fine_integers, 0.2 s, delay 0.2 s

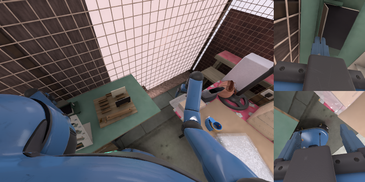R 617 -234 227, 0 0 -100, 0 -100 0, 94. L 335 784 163, 18 18 -97, -68 -68 -26, 1. Base. Camera 101 18 903, 57 14 -81, 24 -97 0
61684,-23429,22653,31414,2,-6,9400,33493,78449,16261,-26788,11081,-1497,87,0,0,0

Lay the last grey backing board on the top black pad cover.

61703,-23434,22641,31415,2,-5,9400,33718,78564,14570,-26738,11075,-1436,0,1,5,1
